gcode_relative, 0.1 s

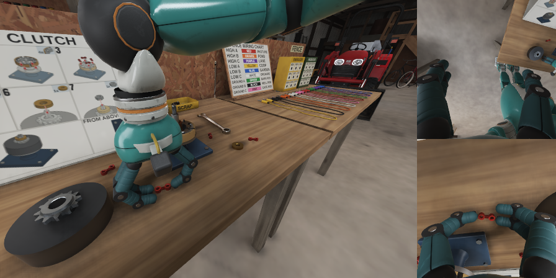R 352 -134 1, 0 0 -100, 25 97 0, 29, tips 0 -23 130, 12 22 131, -12 22 131. L 445 355 426, 0 0 -100, 0 -100 0, 126, tips 0 75 145, 12 -74 147, -12 -74 147. Base. Head -46 30. Camera 171 -65 213, 60 -62 -50, -72 -70 0

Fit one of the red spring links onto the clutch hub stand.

T1 G91 G1 X0.0 Y0.0 Z0.0 A0.0 B0.0 C0.0 S25.8
T1 M100 (thumb) 0.0 3.2 0.1
T1 M100 (index) 0.0 -3.5 0.2
T1 M100 (middle) 0.0 -2.6 -0.2
